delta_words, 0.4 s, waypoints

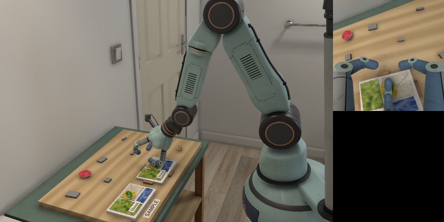R -97 615 1049, -58 77 25, 79 46 41, 46, tips 0 -32 132, 28 16 133, -25 14 132. Base. Camera 683, -1 39 92, 100 3 0

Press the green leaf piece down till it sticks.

R right 5 up 25 away 5 tipaway 0 open 8t500500500i500500500m490509504 B500500500
